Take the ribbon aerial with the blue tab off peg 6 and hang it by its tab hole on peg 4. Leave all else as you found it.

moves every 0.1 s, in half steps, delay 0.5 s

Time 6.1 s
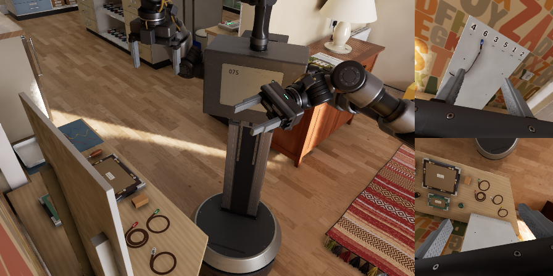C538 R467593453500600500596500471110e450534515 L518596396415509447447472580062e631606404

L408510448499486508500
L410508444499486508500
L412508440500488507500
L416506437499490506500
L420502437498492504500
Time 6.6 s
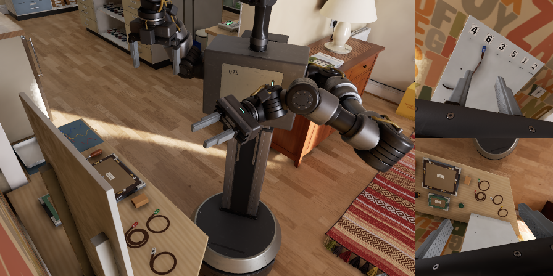C538 R467593453500600500596500471110e450535515 L494600383421505438440469574035e606615400

L427500439498496504500
L443500448
L458498459
L476496473
hold
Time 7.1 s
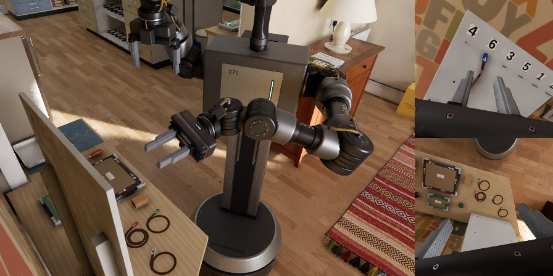C538 R467593453500600500596500471110e450535515 L471602368428501431435466568035e586617403

hold
hold
hold
L493502493500500500495
L482504486
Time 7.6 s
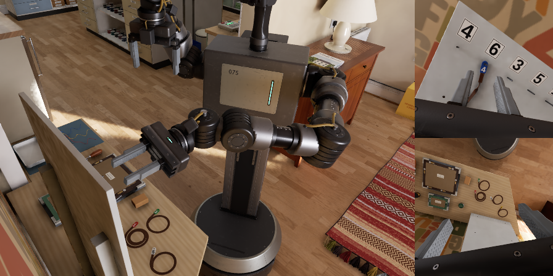C538 R466593453500600500596500471110e450535515 L461602359428500431435466568035e577616406

L473506480
L469506478499500498497
L471506477
L474502477
L479500481
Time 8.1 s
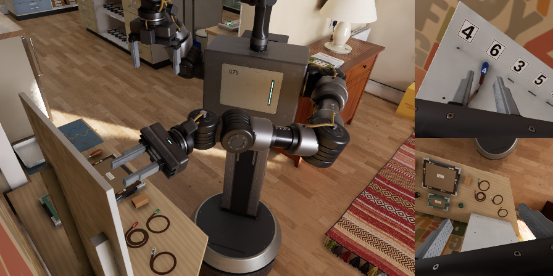C538 R467593453500600500596500471110e450535515 L460602358428500431435466568030e575616406

L485500486
L491500491
L497498495
L499498498
hold
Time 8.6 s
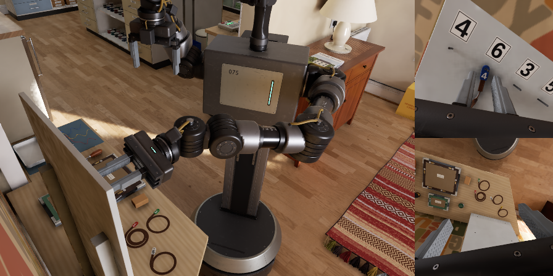C538 R467593453500600500596500471110e450535515 L453603352428500431435467568027e566615410

hold
L500500500500500500495
hold
hold
L500500500500500500495
hold
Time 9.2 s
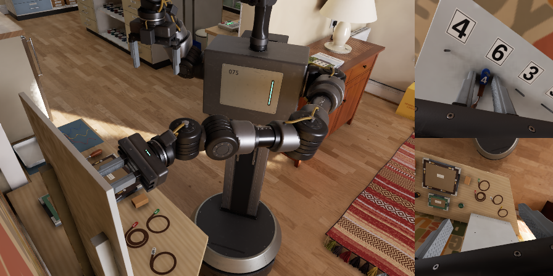C538 R467593453500600500596500471110e450535515 L451603351428500431435467568027e565614411

L501500502500500500495
hold
L502500499500500500497
hold
L500500500500500500497
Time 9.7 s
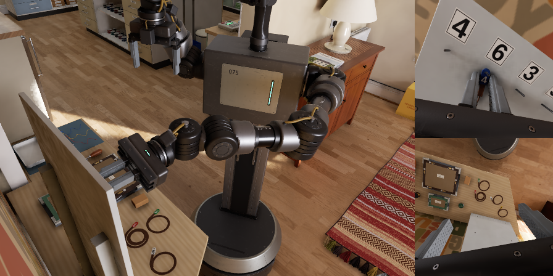C538 R467593453500600500596500471110e450535515 L451603351428500431435467568017e564614411

L500500500500500500497
L500500500500500500497
L500500500500500500497
L500500500500500500497
L500500500500500500497
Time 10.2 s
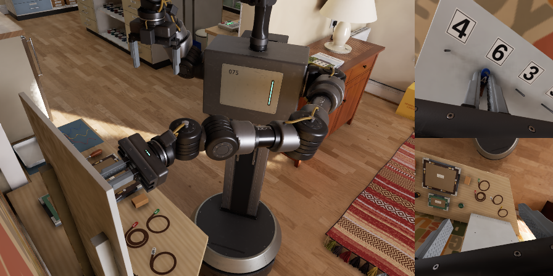C538 R467593453500600500596500471110e450535515 L451603351428500431435467568012e565614411

L501500502500500500497
L501500502500500500497
L502500499501500502497
L502500499500500500497
L502500499500500500497
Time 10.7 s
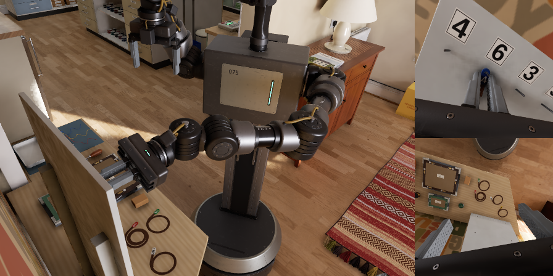C538 R467593453500600500596500471110e450535515 L451603351428500431435467568012e564615411

L500500500500498500497
L500500500500498500497
L500500500500500500497
L501500502500500500505
L506498505505500497500
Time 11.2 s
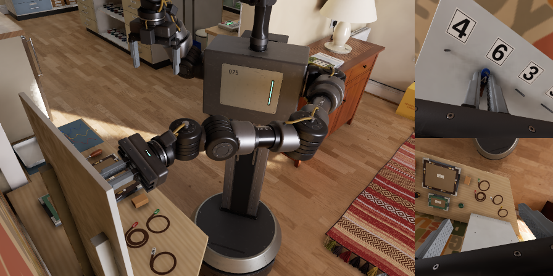C538 R467593453500600500596500471110e450535515 L451603351428500431435467568012e565615411

L513496511510500490500
L516494516514500485500
L517492517516500484500
L518492519517500483500
L521492519519500482500
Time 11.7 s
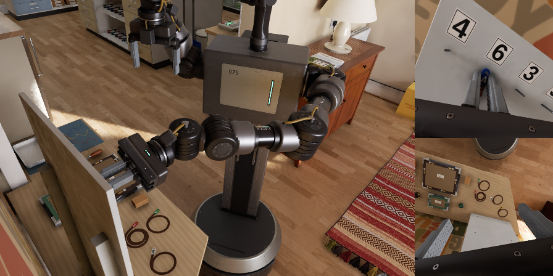C538 R466593453500600500596500471110e450535515 L451603351428501430434466567012e565614411

L526492519514500485500
L534490517509500491500
L546492496
L555494470
L548500451
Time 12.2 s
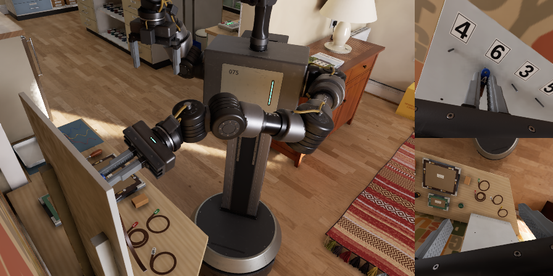C538 R467593453500600500596500471110e450535515 L456601355430521432429467563012e566607411

L533504447
L513506456
L495506469
L490504485
hold
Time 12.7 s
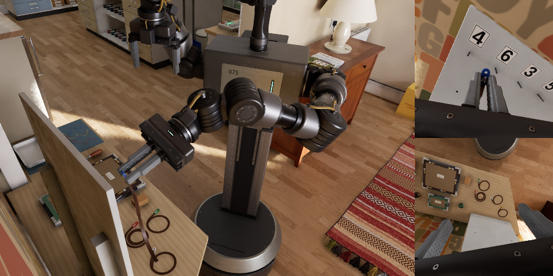C538 R467593453500600500596500471110e450535515 L467600352431526433428467561012e574606408

hold
hold
L502500499
hold
hold
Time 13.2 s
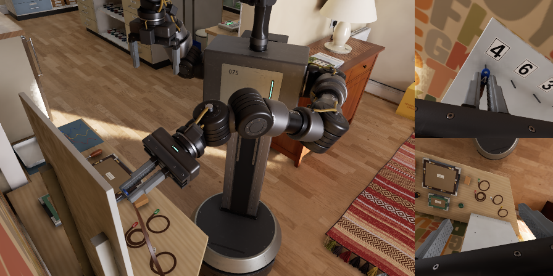C538 R466593453500600500596500471110e450535515 L467601345431526433428467561012e573606408

hold
hold
hold
hold
hold
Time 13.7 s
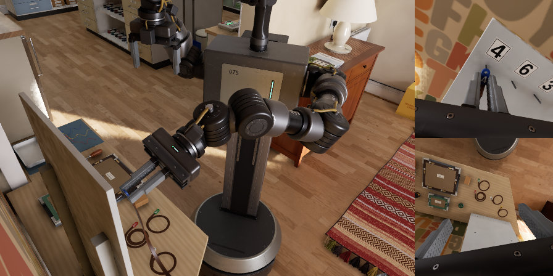C538 R467593453500600500596500471110e450535515 L468601345431526433428467561012e573606408

hold
hold
hold
hold
hold
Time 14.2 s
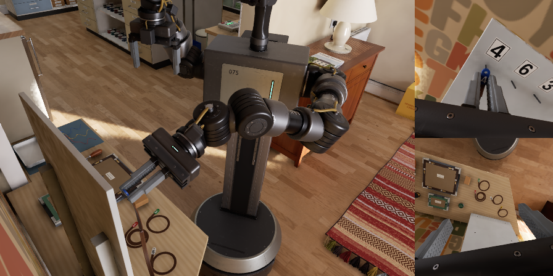C538 R467593453500600500596500471110e450535515 L468601345431526433428467561012e573606408

hold
hold
hold
hold
hold
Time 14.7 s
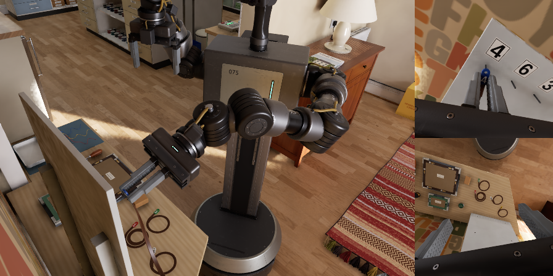C538 R467593453500600500596500471110e450535515 L468601345431526433428467561012e573606408

hold
hold
hold
hold
hold
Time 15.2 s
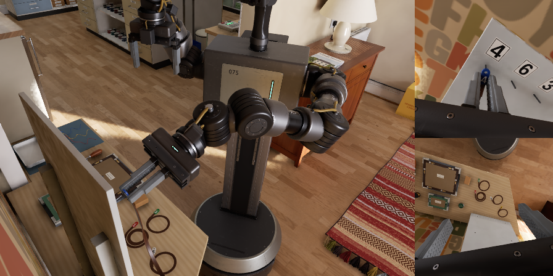C538 R467593453500600500596500471110e450535515 L468601345431526433428467561012e573606408

hold
hold
hold
hold
hold
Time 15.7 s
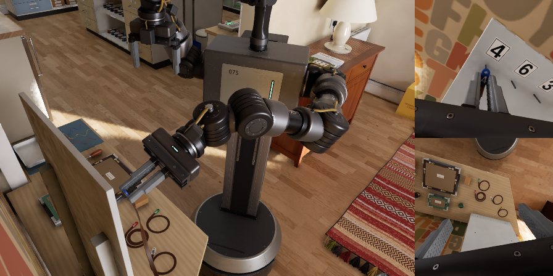C538 R467593453500600500596500471110e450535515 L468601345431526433428467561012e573606408

hold
hold
hold
hold
hold
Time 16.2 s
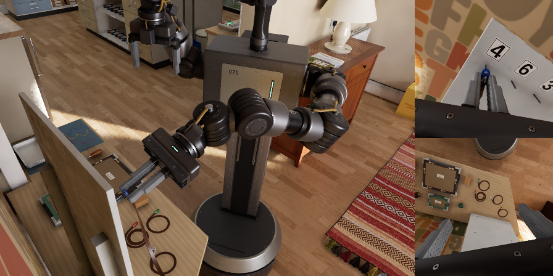C538 R467593453500600500596500471110e450535515 L468601345431526433428467561012e573606408

hold
hold
hold
hold
L499500498
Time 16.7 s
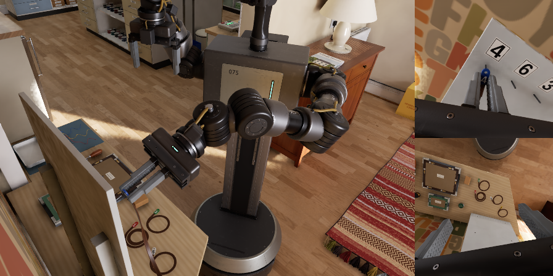C538 R467593453500600500596500471110e450535515 L468601345431526433428467561012e573606408

L495502496
L492502496
L493502493
L493502493
L493502493
L494502495
L494502495
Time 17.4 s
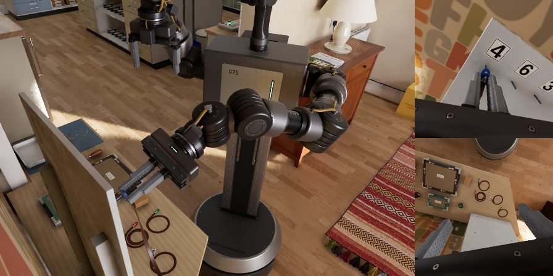C538 R467593453500600500596500471110e450535515 L467601344431526433428467561012e572606409

L493502493
L493502493
L493502493
L493502493
L497502495
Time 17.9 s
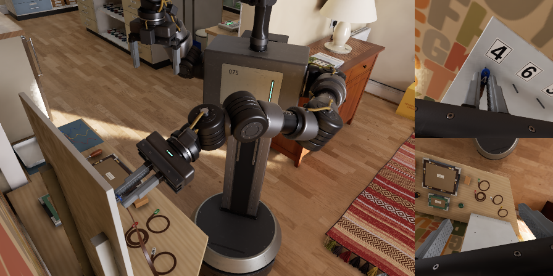C538 R467593453500600500596500471110e450535515 L465602342431526433428467561012e570605410

hold
L500500500
hold
hold
hold
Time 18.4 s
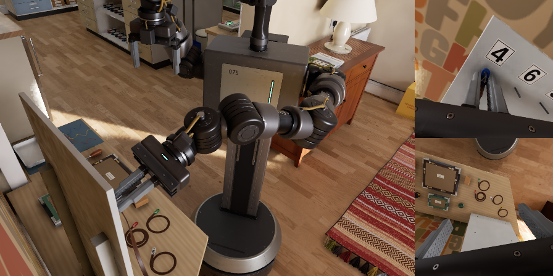C538 R467593453500600500596500471110e450535515 L463603341431526433428467561012e567605411

hold
hold
hold
hold
hold
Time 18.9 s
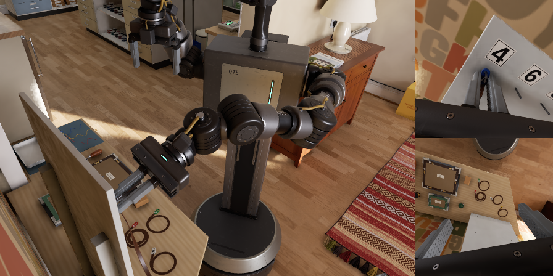C538 R467593453500600500596500471110e450535515 L463603341431526433428467561012e567605411

hold
hold
hold
hold
L500500500500500500528
